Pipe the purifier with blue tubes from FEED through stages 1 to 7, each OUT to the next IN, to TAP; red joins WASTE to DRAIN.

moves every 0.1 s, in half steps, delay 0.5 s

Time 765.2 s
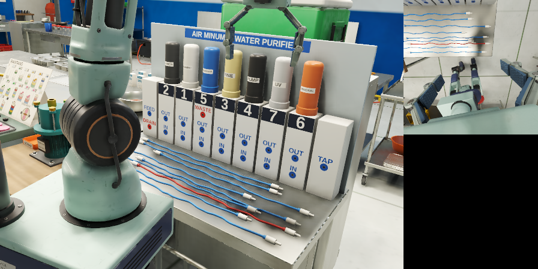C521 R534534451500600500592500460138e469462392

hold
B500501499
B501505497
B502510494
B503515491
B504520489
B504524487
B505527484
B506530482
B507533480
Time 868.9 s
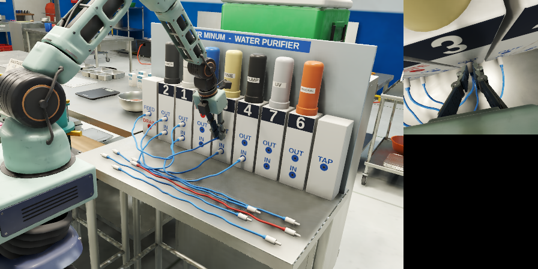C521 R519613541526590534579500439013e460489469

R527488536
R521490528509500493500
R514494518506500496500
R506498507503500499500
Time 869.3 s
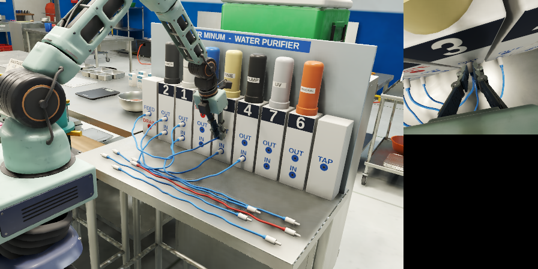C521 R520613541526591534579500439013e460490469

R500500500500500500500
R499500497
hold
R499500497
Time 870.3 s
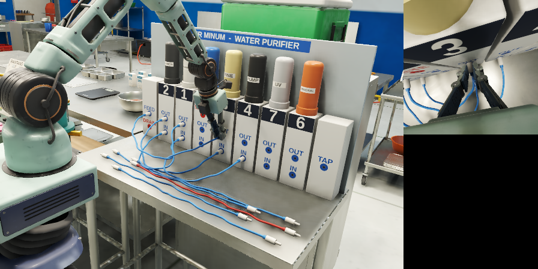C521 R520613541526590534579500439013e459489468

R490446475500504500500
R494452461499508502500
R502468445499520502500
R509482428500532500500
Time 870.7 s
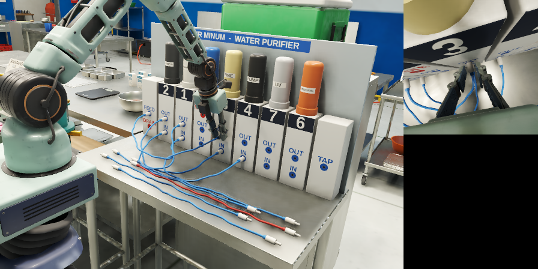C521 R520613541526591533579500439027e459489469

R515492422500536500500
R522498421500538500500
R529504421500538500500
R533506425500538500500
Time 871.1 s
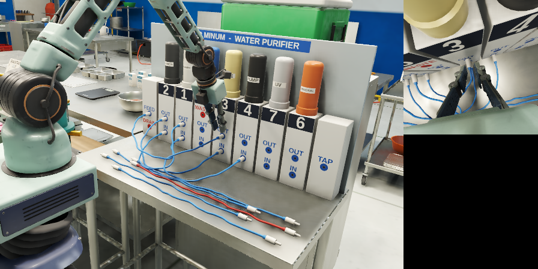C521 R518603536527591533577500436023e454482463

R541508428499538502500
R545512429497538501500
R546514430498536499500e501514526
R546514432498536499500
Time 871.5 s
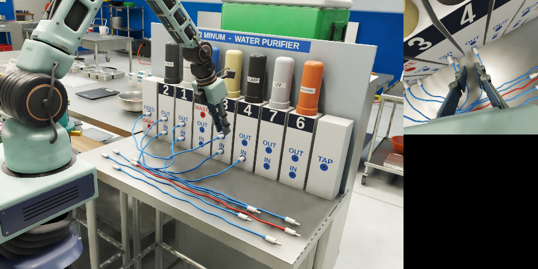C521 R521600519534591525559500419023e447477460

R548512433500538500500
R548512433500538500500
R547514428498538499500
R548514431498536499500
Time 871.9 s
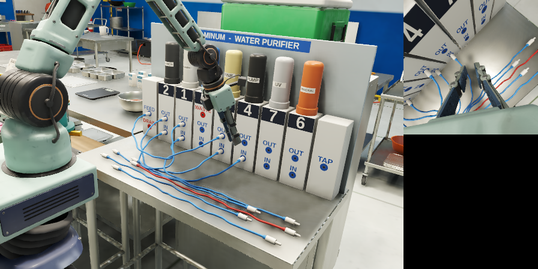C521 R529602505539591516537501407023e446478462

R548514431500536500500
R548514431501538498500
R546516430498538499500
R544522436498536499500
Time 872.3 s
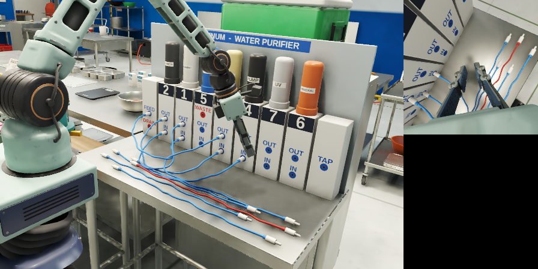C521 R540605488542591503506501400023e449481466

R541534439500538500500
R534546445500536500500
R530554451499536497500
R524558460499532497500
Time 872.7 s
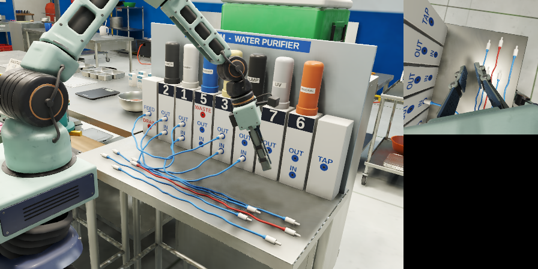C521 R551608473541591491478501402023e455487470

R516554476500520500500
R508546486
R502526494
hold
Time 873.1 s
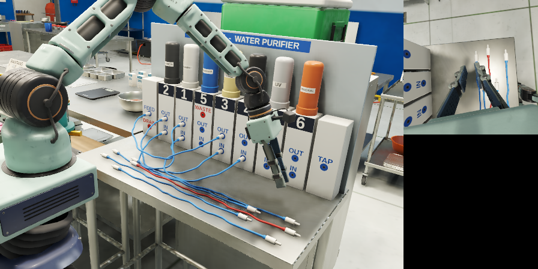C521 R559613461537591481455500411023e464498474

R499500502
hold
hold
hold
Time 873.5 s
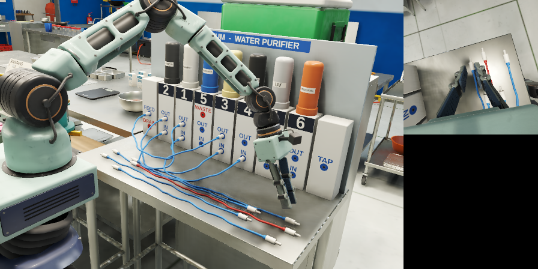C521 R563625454533591474439500421023e471509477

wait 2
R499498502
hold
R500500500
hold
R501510498
R501526498
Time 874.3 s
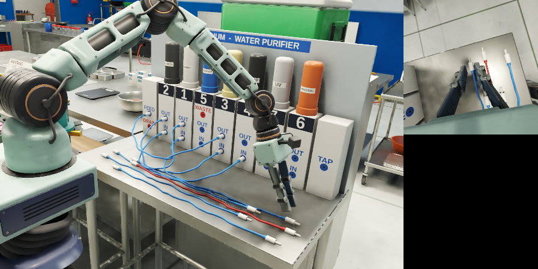C521 R563628454533591474439500421023e471509477

R503536499498502499500
R503534499
R503528499501500498500
R503524497
R503516497
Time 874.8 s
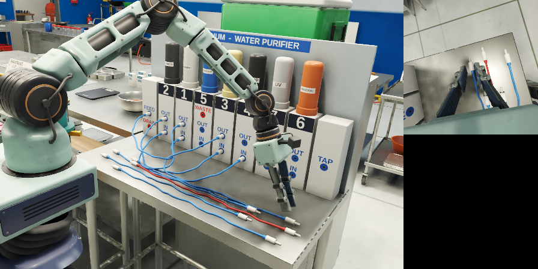C521 R563628454533591474439500421023e472509477

hold
R498502499
R498500499500500500477
R500500500
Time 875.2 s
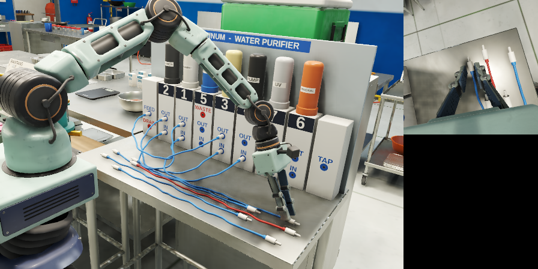C521 R564635453533590474438500421023e474514479

hold
hold
hold
hold
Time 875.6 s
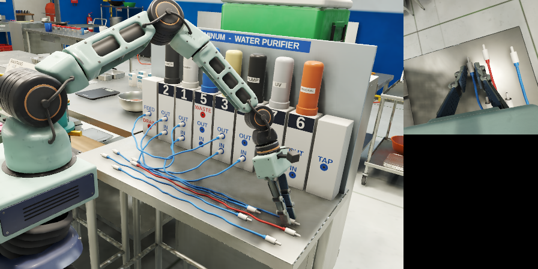C521 R564637453534590474438500421023e475516478

hold
hold
R500478500500490500500
R498456499500480500500
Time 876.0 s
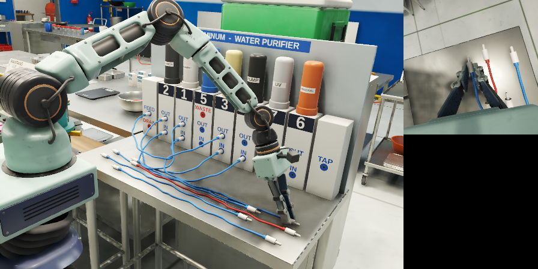C521 R564637453534590474438500421014e475516478

R494436504500472500500
R491428512499466502500
R487426523499464502500
R485430528500464500500
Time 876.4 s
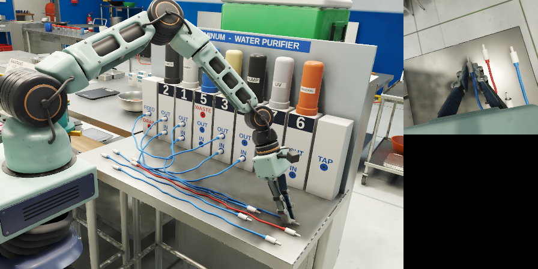C521 R564637453534590474439500421013e475516478

R480434535500464500500
R478436541499464502500
R477442543499464502500
R476450546502462501500
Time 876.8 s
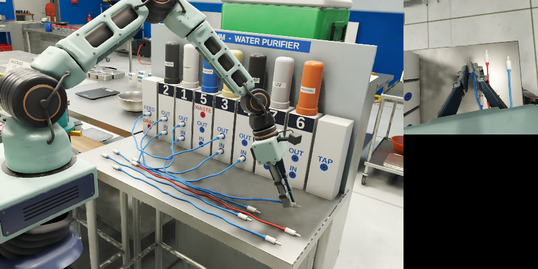C521 R563623455539590482458500409013e471502472

R473460552502464501500
R472466556500464500500
R470476561499462502500
R469484563499464502500
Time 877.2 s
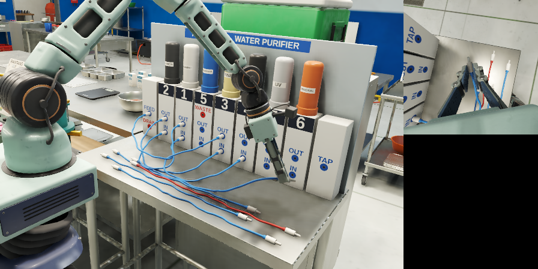C521 R558609463542590493485500401013e464488463

R468492565500464500500
R466498571502464501500
R465500572502464501500
R465500572502462501500
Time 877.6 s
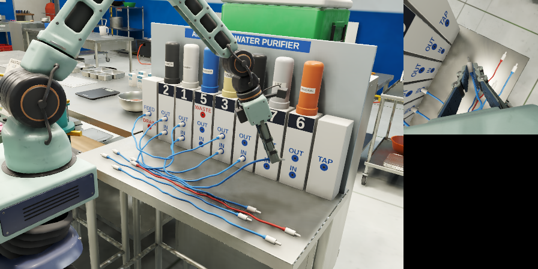C521 R552600474543590505512500401013e458480455

R466502571500462500500
R466502571500464500500
R465506572502464501500
R469510569502464501500
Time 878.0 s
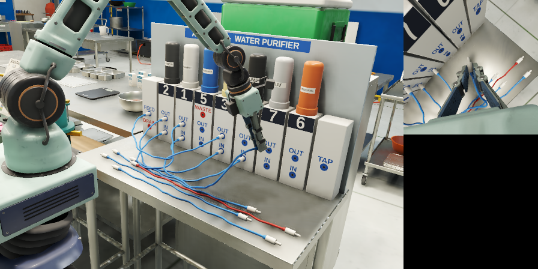C521 R545599489539591516538500408013e456478451

R475516559500466500500
R484522552500470500500
R495530541
R502536533502494501500
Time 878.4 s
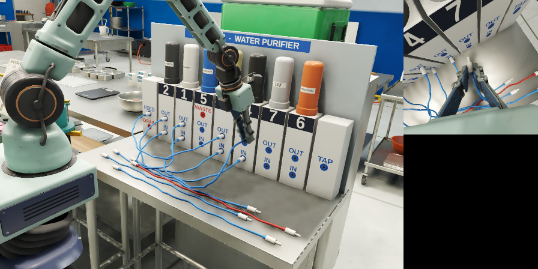C521 R537599504533591526562500422013e458478450

R507540526
R512536518500500500500
R508522507
hold
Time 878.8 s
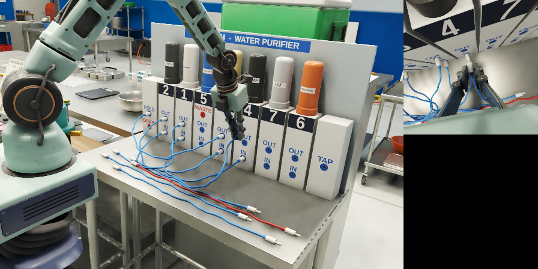C521 R533603517526591533579500438013e463481450

hold
hold
hold
hold
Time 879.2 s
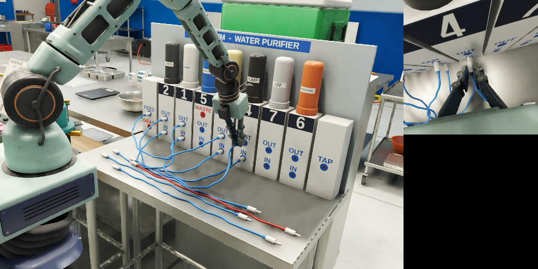C521 R534611522525591534579500439013e468487454

R502504505
R505506508
R507508509
R505506508
R502504505
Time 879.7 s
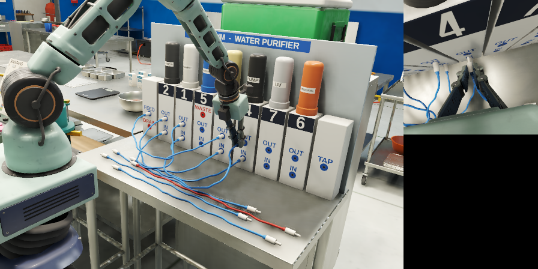C521 R535611522526591534579500439013e469488455

R503502503
R504500506
R506498507
R505498508501500498500
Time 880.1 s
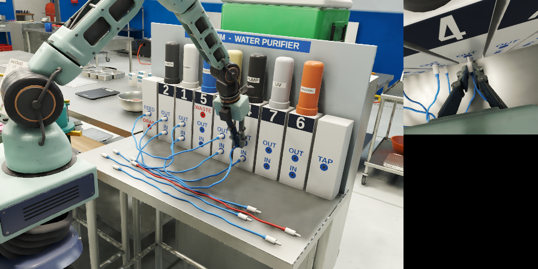C521 R536613523526591533579500439013e469489456

R507498509
R508498512
R511498515
R509498514503500497500
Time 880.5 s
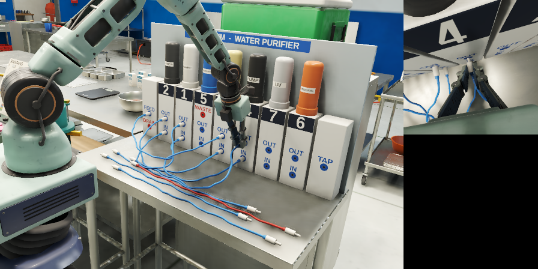C521 R536613524526591533579500439013e470490457

hold
hold
hold
R509496514505500498500
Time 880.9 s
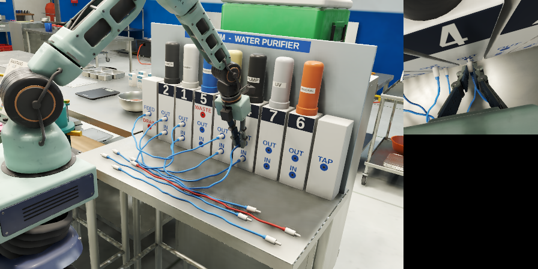C521 R537613525525591533579500439013e470490458

R515494521506500496500
R520492527507500494500
R522490532507500492500
R526490538510498491500
R528488543
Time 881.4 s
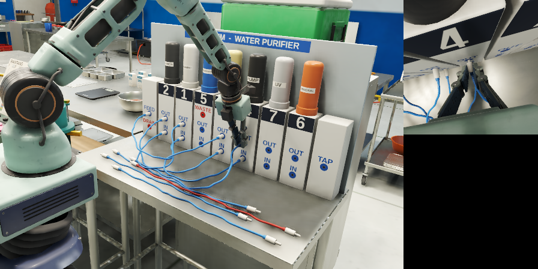C521 R537613525526591533579500439013e470491458

R528488543511500489500
R524490537510500491500
R517490528507500494500
R512494518503500497500
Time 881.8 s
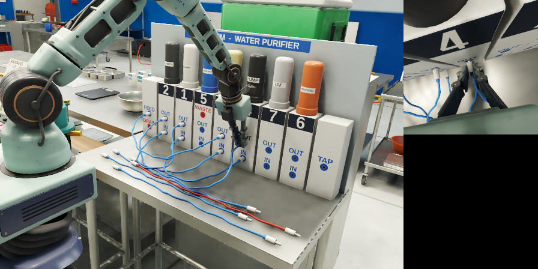C521 R538613526526591534579500439013e471491458

R505496508503500499500
R498498499500500500500
R496500499
hold
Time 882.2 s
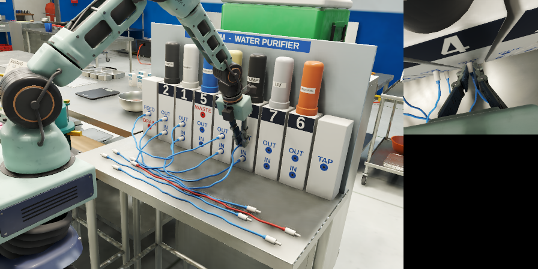C521 R538613527526590534579500439013e471492459

hold
R498500499500500500513
R500496500
R496474494
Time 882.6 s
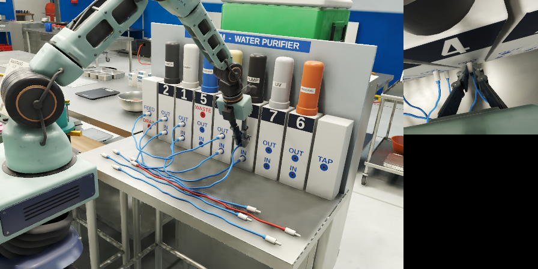C521 R538613527526591533579500439013e471491459

R488452487
R474446484500496500496
R461452485500488500500
R445470487499478502500
R428484487499468502500
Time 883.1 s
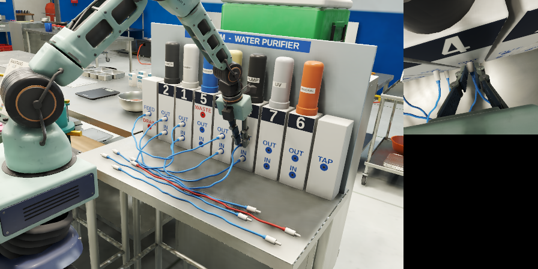C521 R538613527526591533579500439025e470491459

R419494492500462500500
R415500497500460500500
R415506503499460502500
R418510507499462502500
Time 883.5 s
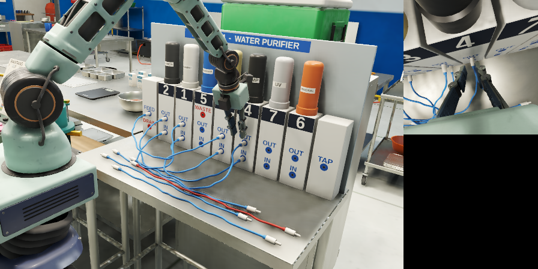C521 R533602524525590535581500442022e465484453

R418514513499462502500
R416516517499460502500
R418516518499462502500
R418516518500462500500
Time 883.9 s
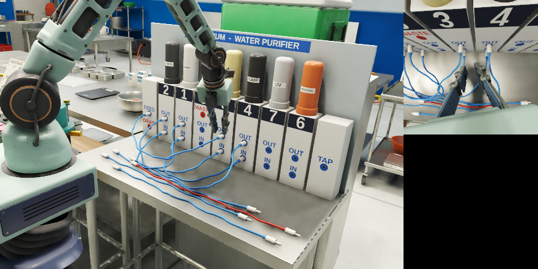C521 R516600522515590540594499465022e462478444

R418516518500462500500
R418516518499460502500
R418518518499460502500
R418516518502462501500
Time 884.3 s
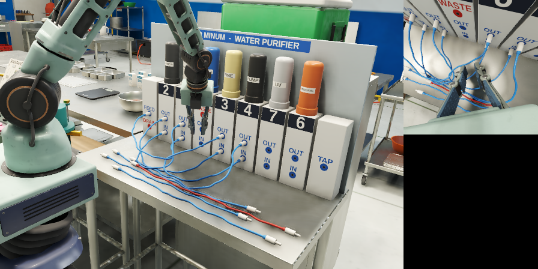C521 R498603524503591542600500494022e463478440

R415516519502462501500
R417514519499462502500
R418514518499462502500
R418516518500462500500
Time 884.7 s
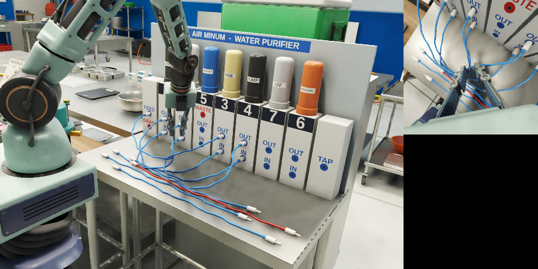C521 R480606528491591541597500523022e465480441

R424526513500466500500
R437540512500472500500
R466566506500484500500
R487584501
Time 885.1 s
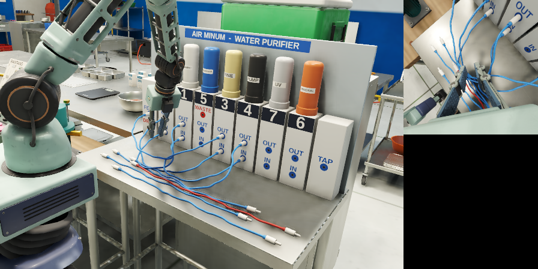C521 R462610532479591537587500549022e467483445

R500578500
R502556501
R506528500500500500500
R510510502
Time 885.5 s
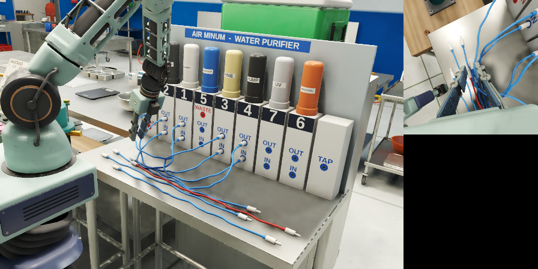C521 R446615535471591530572500570022e469487453

R511502500
hold
hold
hold
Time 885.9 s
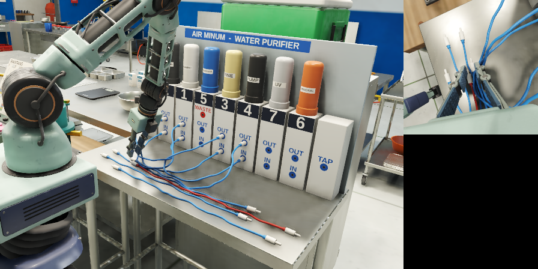C521 R444631536470591530570500571022e474497462

R494506504500498500496
R486512508498494499500
R485514511498492499500
R485512511498494499500
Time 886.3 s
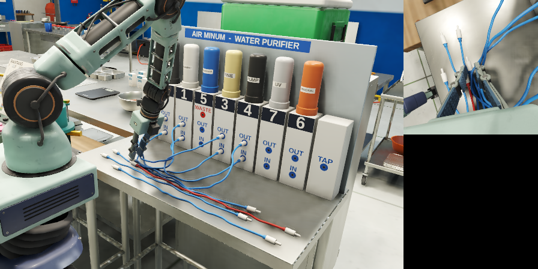C521 R446632536470591530570500571022e475499462

R491508507
hold
R503504508
R509504514
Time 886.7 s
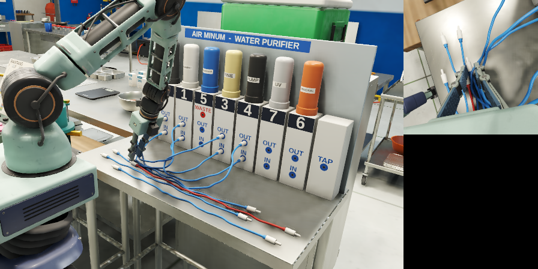C521 R445633537469591529569500573018e475500463

R514504518
R515506521
R510508513
R507510505
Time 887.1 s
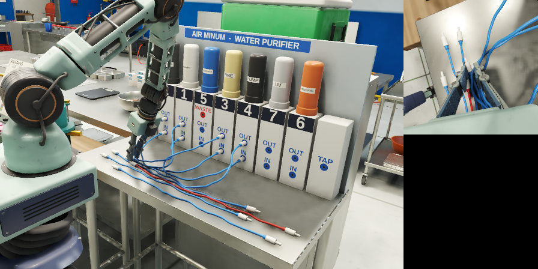C521 R443635538469591527567500575018e474501466

R510514497
R514520491
R514520492501500498500
hold
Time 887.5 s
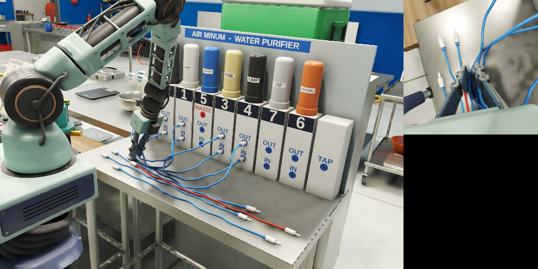C521 R445634541468591527566501575018e475502467

R503516499
hold
R503516499501500498506
hold
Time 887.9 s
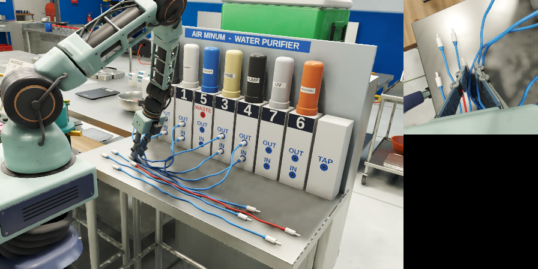C521 R447634541468591527567501575018e476503466

hold
R501512503
R501510503499500497497
R504500501
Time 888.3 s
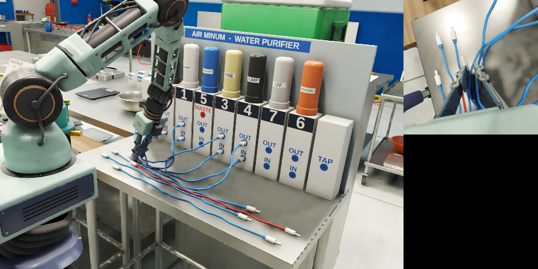C521 R447635540468591527566501575018e477503465

R504490501
R504482500
R505478498
hold
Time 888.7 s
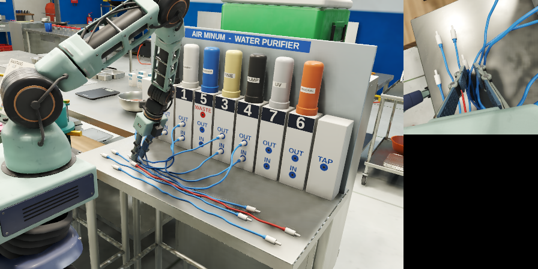C521 R447635540468591527566501575024e477504465

hold
hold
hold
hold
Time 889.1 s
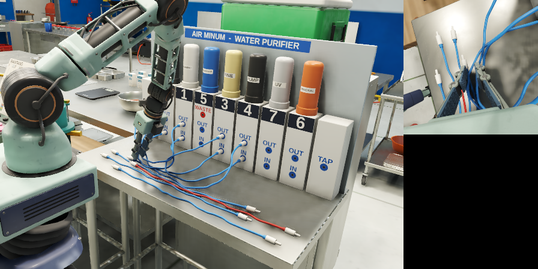C521 R448633540469591527566501575022e476502464

hold
hold
R496482500502498501500
R489468500502496501500
R475474499502496501500
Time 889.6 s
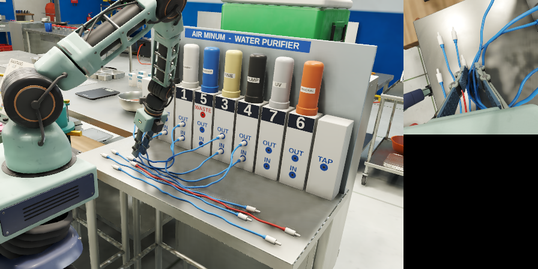C521 R448632539469591527566500575022e476501463

R465492497500496500500
R475502499500496500500
R492502499
hold
hold
